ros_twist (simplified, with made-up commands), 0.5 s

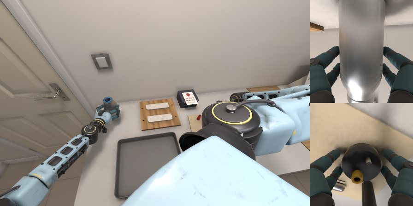R 56 -603 30, 0 0 -100, -37 -93 0, 76, tips 19 -46 131, 19 46 131, -19 46 131, -19 -45 131. L 594 -186 97, 58 -73 -35, 78 62 0, 71, tips 18 43 131, 19 -44 131, -19 -43 131, -19 43 131. Base. Head -47 49. Camera 104 -59 643, 45 -48 -76, -73 -68 0

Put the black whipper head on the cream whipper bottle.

right_twist: {linear: {x: 0.000, y: 0.000, z: 0.000}, angular: {x: 0.00, y: 0.00, z: 0.00}}
right_gripper: {position: 0.056}
right_thumb: {thumb_x: 0.000, thumb_y: 0.016, thumb_z: 0.000}
right_index: {index_x: 0.000, index_y: -0.014, index_z: 0.000}
right_middle: {middle_x: 0.000, middle_y: -0.011, middle_z: 0.000}
right_ring: {ring_x: 0.000, ring_y: 0.013, ring_z: 0.000}
left_twist: {linear: {x: 0.000, y: 0.000, z: 0.000}, angular: {x: 0.00, y: 0.00, z: 0.00}}
left_gripper: {position: 0.056}
left_thumb: {thumb_x: 0.000, thumb_y: 0.000, thumb_z: 0.000}
left_index: {index_x: 0.000, index_y: 0.000, index_z: 0.000}
left_middle: {middle_x: 0.000, middle_y: 0.000, middle_z: 0.000}
left_ring: {ring_x: 0.000, ring_y: 0.000, ring_z: 0.000}
cmd_vel: {linear: {x: 0.000, y: 0.000}, angular: {z: 0.000}}
head: {pan: 0.00, tilt: 0.00}
